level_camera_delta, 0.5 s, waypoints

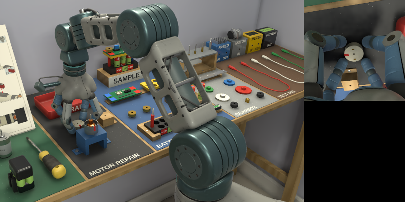R -183 618 945, 0 100 0, 28 0 96, 47, tips 0 -33 157, 33 0 157, 0 33 157, -33 0 158. Base. Camera 639, 2 49 87, 100 -5 0

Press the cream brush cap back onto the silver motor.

R501501500500500500487t500508500i494500500m500494500r508500500
